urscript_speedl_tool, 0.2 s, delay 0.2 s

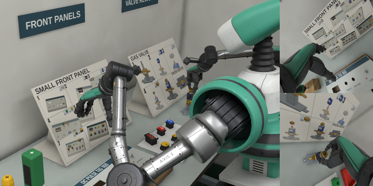R 272 662 1560, 0 100 -1, -32 1 95, 19, tips 15 23 124, 15 69 125, 7 44 65, -10 42 57, -22 42 52. L -114 569 1060, 0 100 0, 78 0 -62, 96, tips 15 12 123, 21 -106 124, 4 -106 125, -13 -107 122, -28 -104 102. Base. Camera 779, 2 41 91, 100 -4 0

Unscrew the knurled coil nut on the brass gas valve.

speedl(in_tool([-0.002, 0.001, 0.001, 0.01, 0.00, 2.02]), a=5) # right
rq_move(197) # right
set_thumb([0.000, 0.000, 0.000]) # right
set_index([0.000, 0.000, 0.000]) # right
set_middle([-0.002, 0.003, 0.007]) # right
set_ring([0.000, -0.004, 0.008]) # right
set_little([0.003, -0.004, 0.009]) # right
speedl(in_tool([0.000, 0.000, 0.000, 0.00, 0.00, 0.00]), a=5) # left
rq_move(0) # left
set_thumb([0.000, 0.000, 0.000]) # left
set_index([0.000, 0.000, 0.000]) # left
set_middle([0.000, 0.000, 0.000]) # left
set_ring([0.000, 0.000, 0.000]) # left
set_little([0.000, 0.000, 0.000]) # left
set_base([0.000, 0.000, 0.00])
